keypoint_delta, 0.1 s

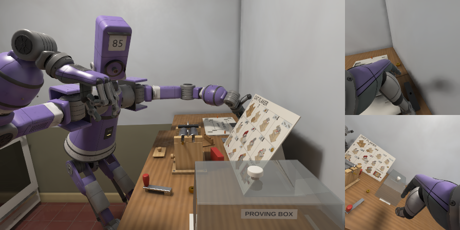R -174 118 501, 20 98 -3, 97 -20 -15, 17, tips 15 24 124, 15 69 125, 7 43 74, -10 40 66. L 421 369 1170, 47 88 -6, -14 1 -99, 70, tips 15 12 123, 15 -104 124, 6 -43 74, -10 -40 66. Base. Camera 437, -1 25 97, 100 6 0

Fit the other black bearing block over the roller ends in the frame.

R500500500504499499495501501t500500500i500499500m500499499r500500500 L502500499498501502498502493t500500500i500498500m500500500r500500500 B500500500
